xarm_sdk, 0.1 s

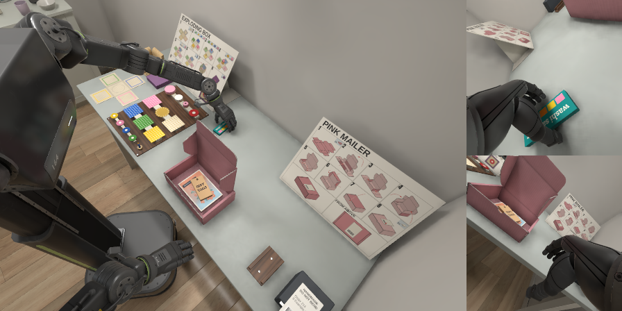R 334 -212 128, 12 7 -99, 84 52 14, 64, tips 13 1 104, 17 77 105, 3 77 105, -11 78 102, -24 79 90. L 530 364 17, 4 5 -100, -72 70 0, 67, tips 13 0 104, 18 -79 105, 4 -80 105, -10 -80 102, -23 -80 90. Base. Camera 442 -377 858, 11 56 -82, 99 -11 5
right.set_servo_cartesian([333.7, -211.6, 128.2, 172.1, -0.1, 121.9])
right.set_gripper_position(676)
right.move_thumb(12.9, 0.6, 104.4)
right.move_index(17.4, 77.1, 105.4)
right.move_middle(3.5, 77.5, 105.2)
right.move_ring(-10.7, 77.8, 102.0)
right.move_little(-23.7, 79.0, 89.9)
left.set_servo_cartesian([530.1, 363.9, 17.4, 179.8, 3.5, -134.3])
left.set_gripper_position(709)
left.move_thumb(12.9, 0.3, 104.1)
left.move_index(18.0, -79.4, 105.1)
left.move_middle(3.8, -79.7, 105.1)
left.move_ring(-10.4, -79.8, 102.4)
left.move_little(-23.4, -80.2, 89.8)
base.move(0.0, 0.0, 0.0)

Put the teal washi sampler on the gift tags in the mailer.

right.set_servo_cartesian([333.6, -211.8, 128.1, 172.1, -0.1, 121.9])
right.set_gripper_position(681)
right.move_thumb(13.0, 0.7, 104.5)
right.move_index(17.3, 77.4, 105.4)
right.move_middle(3.5, 77.1, 105.1)
right.move_ring(-10.5, 77.2, 101.9)
left.set_servo_cartesian([529.7, 364.4, 13.7, 179.8, 3.6, -134.0])
left.set_gripper_position(707)
left.move_thumb(13.0, 0.4, 104.0)
left.move_index(18.1, -79.5, 105.1)
left.move_middle(3.8, -79.8, 105.1)
left.move_ring(-10.3, -80.0, 102.4)
left.move_little(-23.3, -80.4, 89.9)
